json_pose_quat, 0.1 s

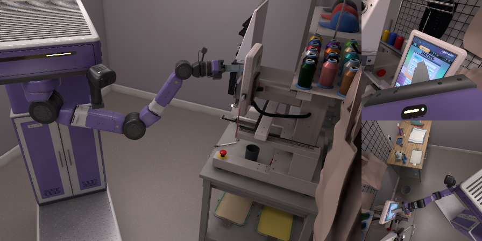R 530 820 1423, 33 94 4, 74 -28 61, 0. Camera 1609 102 1950, -78 31 -54, 36 93 3
{"arm": {"position": [0.530, 0.820, 1.423], "rotation": [0.206, -0.403, -0.563, -0.691], "gripper": 0.000}}

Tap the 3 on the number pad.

{"arm": {"position": [0.527, 0.819, 1.423], "rotation": [0.206, -0.403, -0.562, -0.692]}}
